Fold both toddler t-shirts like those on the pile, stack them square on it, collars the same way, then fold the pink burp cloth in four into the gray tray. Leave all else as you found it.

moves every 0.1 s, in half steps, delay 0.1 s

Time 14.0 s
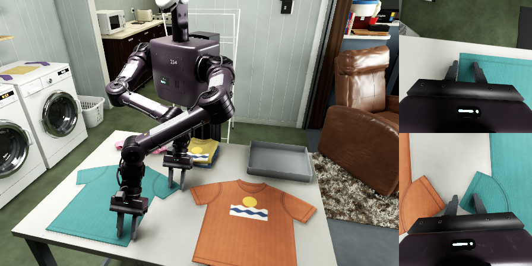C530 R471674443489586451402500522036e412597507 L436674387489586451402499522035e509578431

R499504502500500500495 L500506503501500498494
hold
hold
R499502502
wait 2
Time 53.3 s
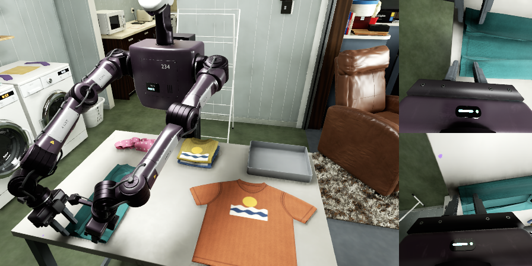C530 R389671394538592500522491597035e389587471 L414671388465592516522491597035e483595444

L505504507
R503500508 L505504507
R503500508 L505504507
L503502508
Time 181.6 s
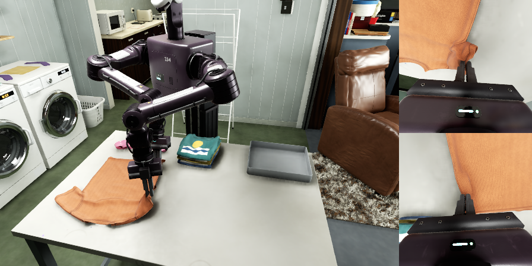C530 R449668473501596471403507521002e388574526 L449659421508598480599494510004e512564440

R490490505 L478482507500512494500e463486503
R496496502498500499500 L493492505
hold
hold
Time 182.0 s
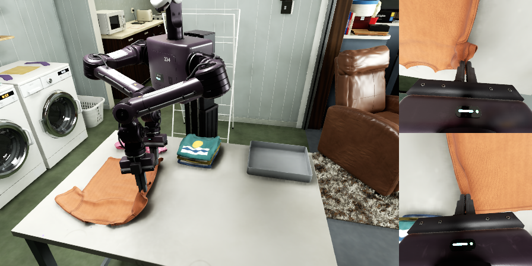C530 R448666474503596471403509521002e386574527 L446656422509597480600492505004e508561440

hold
hold
R498500506 L497498503
L497500503
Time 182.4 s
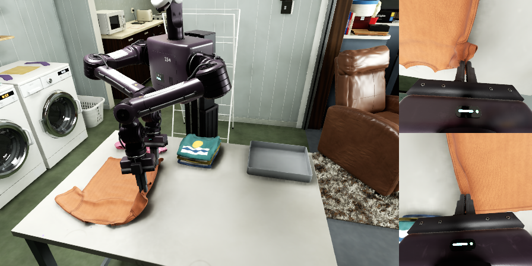C530 R448667474503596471403509521002e385574527 L446656422509597480600492505004e508561440

R500500503
hold
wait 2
R497498503 L497496503498502499500
R489490504498500496500 L479484506498510496500e462478507
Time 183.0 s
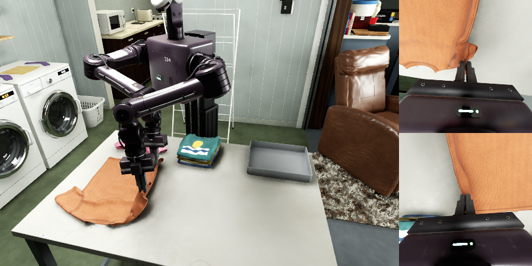C530 R448667474503596471403509521002e385574528 L446657422509597479600492504004e507561440

R482484506498500493500 L458474509498518490500e434460515
R475486507498500490500 L447474512496520489500e422462520
R475492507498500490500 L447484512496522489500e425480520
R478496507499500489500 L448492511496522489500e430494519
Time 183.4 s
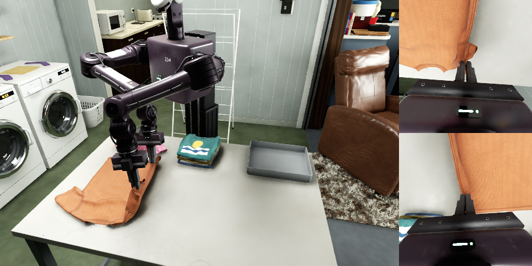C530 R443664474508595469403515521002e378573533 L437652423513596476599485492004e493554444

R481498507499500489500 L451500511498522490500e432502520
R479502506498500490500 L451506511498522490500
R478504507498500490500 L453512512498522490500
R478506507499500492500 L454516510495522490500
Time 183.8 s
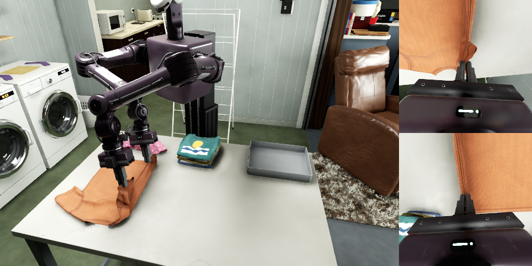C530 R439665475515594469405522521002e371575540 L426653425516595472594477476004e479555448

R481508507499500492500 L458520509495520490500
R485510505499500492500 L462524510498518490500
R485510505498500493500 L467528508498518490500
R486510504498500493500 L471528506497518492500
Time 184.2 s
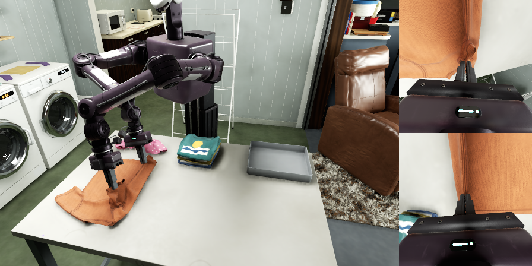C530 R434667476521592468407529521002e367577545 L416658426519593468588469463004e467559454

R489512504498500493500 L475528507498518493500
R492512503498500493500 L479528506498516493500
R495510503498500493500 L483526504497514495500
R495510503500500494500 L488524505498512496500
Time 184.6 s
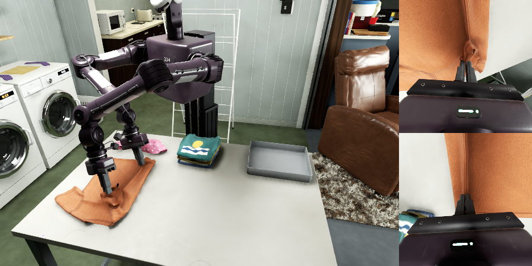C530 R432669477526591467408534520002e364580549 L411665427520591464580463453004e460565459

R496508502500500494500 L490520505498512496500
R497506503 L495518503498510496500
R499504502500500497500 L496514502498506496500
R500502500 L499506502500504497500
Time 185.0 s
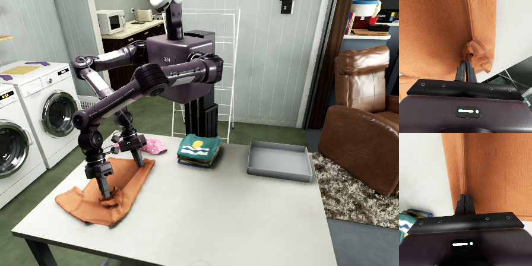C530 R431671477529590467409537520002e363582551 L408670428520590461575460447004e456568461

hold
hold
hold
hold
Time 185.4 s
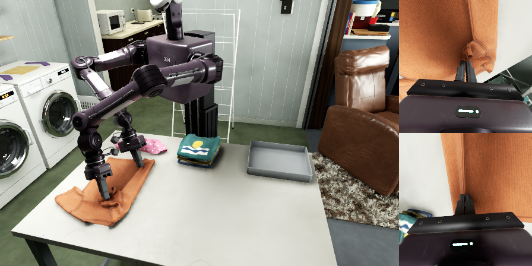C530 R431672477530590467410538520002e363582551 L408670428521590461574460446004e456568461

hold
R504498501 L504500501
L506500500
L506498500
hold
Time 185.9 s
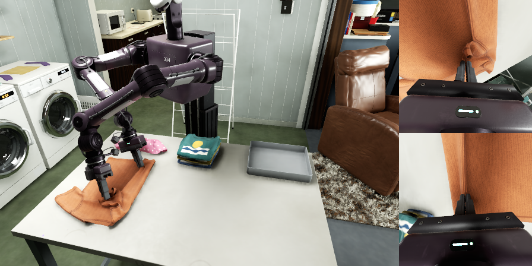C530 R431672477530590467410537520002e363582551 L409671427521590461574459446004e456568461

hold
hold
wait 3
R497498503499500504512 L499498504502500504510
R492498503501500508522 L493498508502500510520
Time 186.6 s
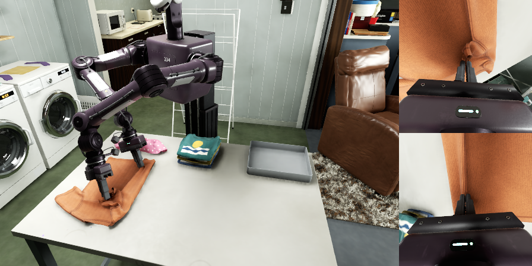C530 R431671477529590467409536520002e363581550 L408670428520590461574461446004e457568461

R490496502502500510500 L492496509501500511500
R489496504504500511530 L491496511502500510528
R488494505504500511500 L492494509502500510500
R486492504502500510500 L489490509504500511500
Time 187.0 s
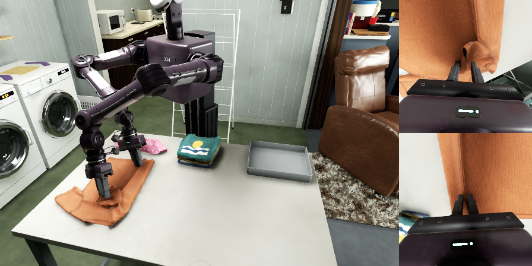C530 R428671477521593469407529521026e364579548 L406670429513592463577467446032e460566458

R483490504502500510500 L485488514504500511500
R481488507502500510500 L484486515502500510500
R481478507502500510500 L484480515502500510500
R481468507502500510500 L485468514502500510500
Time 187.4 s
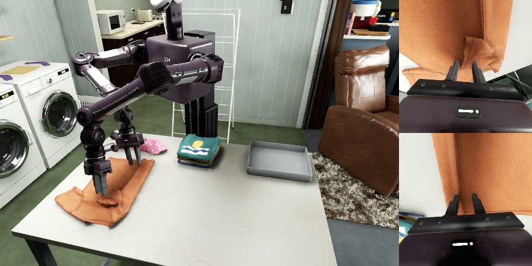C530 R424668478515594470405522521032e365575548 L402667432505593465579475445032e463564456

R486456507504500511500 L490454512502500510500
R488446505502500513500e508454494 L491444511502500510500
R482436506501500511500 L487436512502500510500
R478438507502500510500 L483438517502500510500
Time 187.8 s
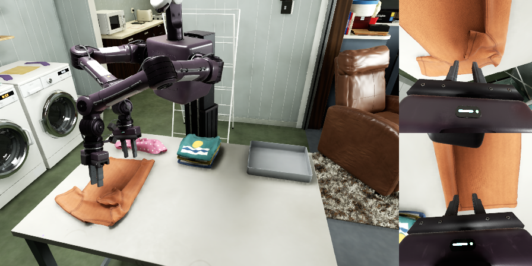C530 R420656479507596471403513522032e365566548 L399656434498594466581482444032e467558455

R485460505 L488458511
R495488503502500501500
hold
hold
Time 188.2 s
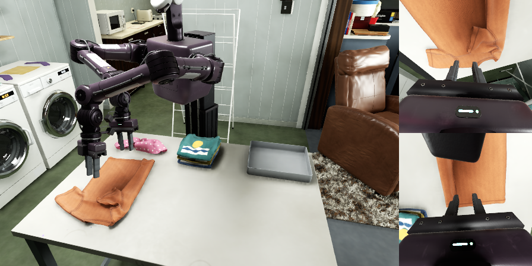C530 R418652480505596473403511522032e365563549 L398650435496594467582484444032e468555455

hold
R503498503 L502498504
hold
R503498503 L500498506
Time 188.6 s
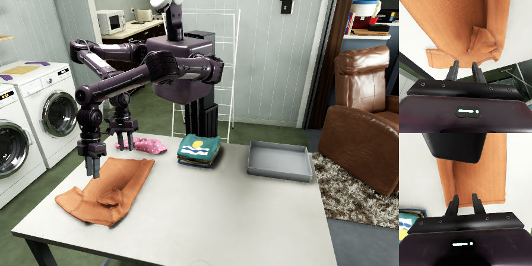C530 R418652480504596473403511522032e365563549 L398650436496594467582484444032e468555455

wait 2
L502498501
hold
L514502493504500501496
L538506480511502502500
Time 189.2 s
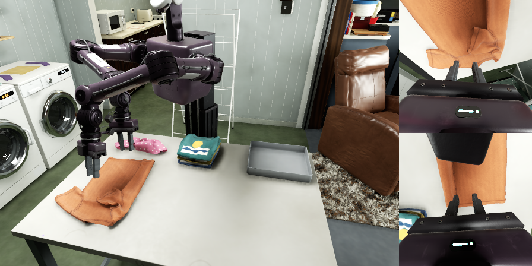C530 R418651480504596473403511522032e365563549 L398650436496594467581484444032e469555454

L556512469516502503495
L557514468517504502495
L552516471516504500495
L545516476516502500496
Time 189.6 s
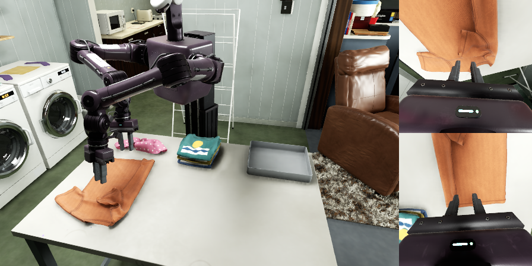C530 R418651480504596473403511522032e365563549 L409653429494597478580492441022e482556447

L540516479517502502495
L533516481517502502500
L529518482514502499500
L526522485511502496500
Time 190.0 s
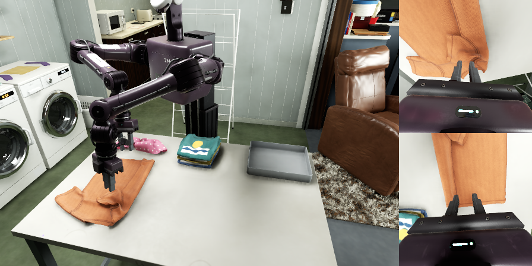C530 R418652480504596473403511522032e365563549 L417657424493599491580500439017e490559443

L520524489508500494500
L516524488505500494500
L514524491507500495497
L514524491507500495500
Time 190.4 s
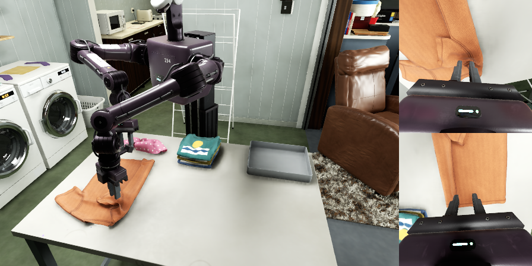C530 R418652480504596473403511522032e365563549 L421664420497600498579501439017e489563443

L511522491504500495500
L509520489503500497500e486524501
L509518489e493524499
L509518489
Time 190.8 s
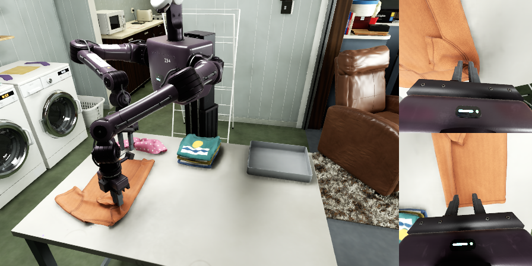C530 R418651480504596473403511522032e365563549 L423668418500600501579501439014e487567443

L506514490
L505512491
L502510494
L501508498
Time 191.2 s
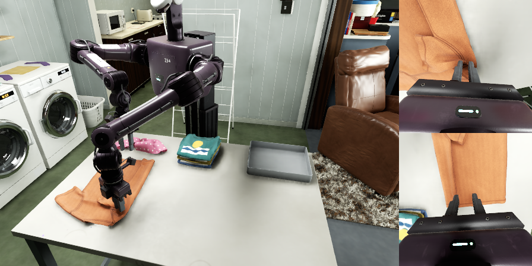C530 R418652480504596473403511522032e365563549 L424672415500600501579501439014e486569443

L502506501
L502504501
L502502501
hold
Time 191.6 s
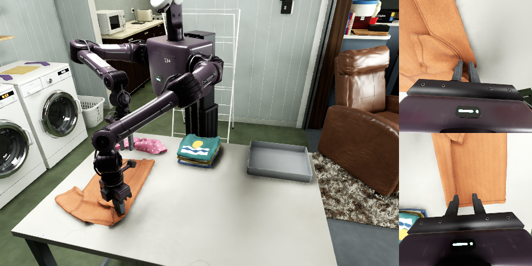C530 R418652480504596473403511522032e365563549 L424674415499600501579501439014e486570443

L500496503
L500490503
L500480503
L499472504
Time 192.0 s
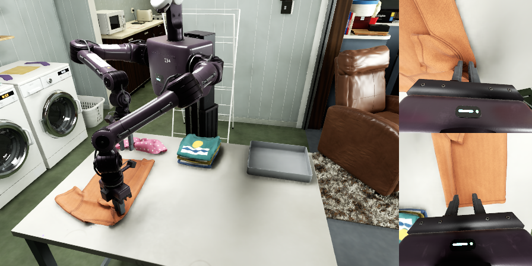C530 R418652480504596473403511522032e365563549 L424672415500600501579501439014e486569443

L498462506
L498452506
L498460506
L499480504
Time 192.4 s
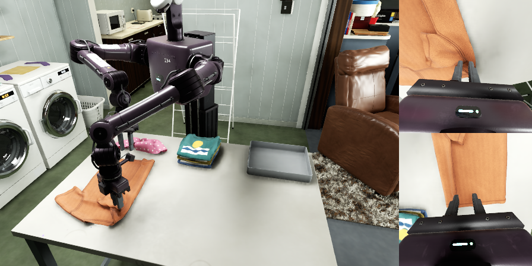C530 R418652480504596473403511522032e365563549 L424664415499600500579501439014e488565443

hold
hold
hold
hold
